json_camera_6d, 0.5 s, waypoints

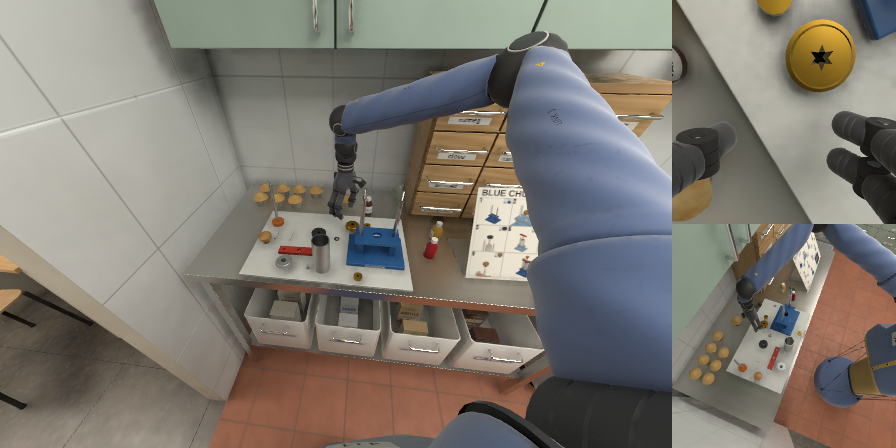R 36 -64 937, 1 76 65, -61 52 -60, 69, tips 0 -47 177, 15 45 178, -15 45 178. Base. Head -14 40. Camera 631, 0 -76 -65
{"arm": {"position": [0.036, -0.064, 0.937], "rotation": [0.792, 0.391, -0.469, -0.611, 0.515, -0.601], "gripper": 0.069, "thumb": [0.000, -0.047, 0.177], "index": [0.015, 0.045, 0.178], "middle": [-0.015, 0.045, 0.178]}, "base": [0.000, 0.000, 0.000], "head": [-0.244, 0.698]}

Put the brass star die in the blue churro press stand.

{"arm": {"position": [0.044, -0.062, 0.916], "rotation": [0.522, 0.548, -0.653, -0.853, 0.339, -0.397], "gripper": 0.070, "thumb": [0.000, -0.047, 0.177], "index": [0.015, 0.045, 0.178], "middle": [-0.015, 0.045, 0.178]}, "base": [0.000, 0.000, 0.000], "head": [-0.244, 0.698]}
